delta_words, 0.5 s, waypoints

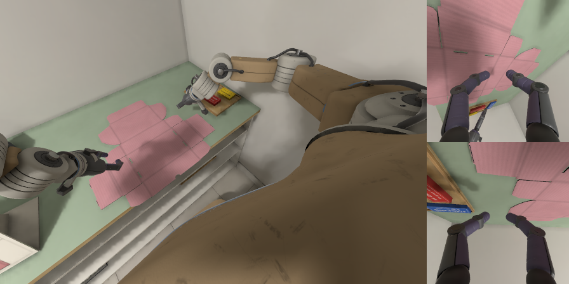R -131 462 519, -46 74 48, -72 0 -69, 29, tips 0 -23 146, 0 23 146. L -347 436 216, -13 84 53, -87 -36 34, 30, tips 0 23 146, 0 -23 146. Base. Head -35 57. Camera 547, 0 84 54, 100 0 0

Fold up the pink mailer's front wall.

R left 1 down 19 away 1 tipaway 0 open 1t500500500i500500500 L left 1 down 19 tipaway 0 open 1t500500499i500500500
